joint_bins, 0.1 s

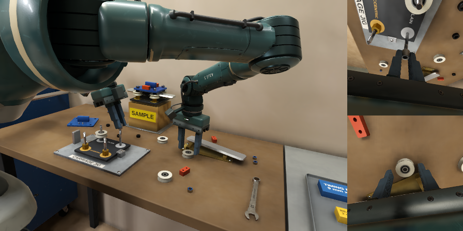R joints 91 54 -116 105 -97 65 -113, 431 -268 31, 1 0 -100, 26 97 0, 51. L joints 81 21 -96 113 -103 62 3, 345 -58 100, 0 -39 -92, 100 -1 0, 15. Torso joints 416. Base. Camera -208 -482 365, 87 38 -32, 41 -91 6

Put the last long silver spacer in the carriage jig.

130 128 126 128 129 128 128 119 130 128 125 128 129 126 128 0 127 128 128 128
